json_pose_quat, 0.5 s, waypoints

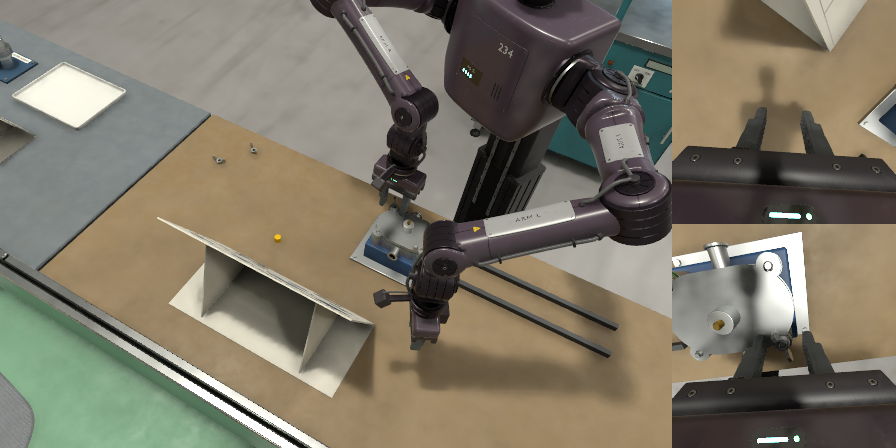R 346 17 112, 0 0 -100, 38 -92 0, 43. L 506 299 91, -1 0 -100, -60 -80 1, 40. Base. Camera 971 598 1088, -38 -49 -78, -82 56 5
{"right": {"position": [0.346, 0.017, 0.112], "rotation": [0.002, -0.981, -0.194, 0.000], "gripper": 0.043}, "left": {"position": [0.506, 0.299, 0.091], "rotation": [0.002, 0.949, -0.315, -0.002], "gripper": 0.040}, "base": [0.000, 0.000, 0.000]}

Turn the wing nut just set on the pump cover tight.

{"right": {"position": [0.342, 0.018, 0.112], "rotation": [-0.002, -0.968, -0.252, 0.003], "gripper": 0.003}}
